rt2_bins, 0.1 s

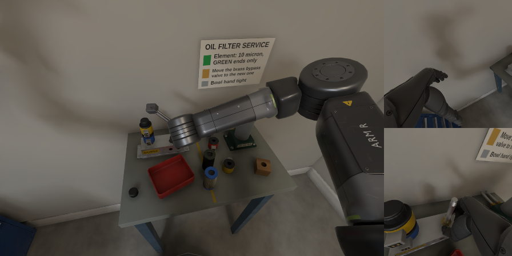R 537 -46 865, 25 34 -90, 80 -60 -1, 10, tips 13 29 124, 15 65 125, 6 44 65, -10 41 58, -21 40 52. L 468 369 1188, 0 0 -100, -100 0 0, 96, tips 15 12 123, 21 -106 124, 4 -106 125, -13 -107 122, -28 -104 102. Base. Head -12 38. Camera 135 -17 1306, 69 -17 -70, -21 -98 3

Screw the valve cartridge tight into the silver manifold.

0 128 128 128 128 128 121 255 129 130 127 129 126 127 128 129 127 127 129 128 128 129 127 128 128 128 128 128 128 0 128 128 128 128 128 128 128 128 128 128 128 128 128 128 128 128 128 128 128 128
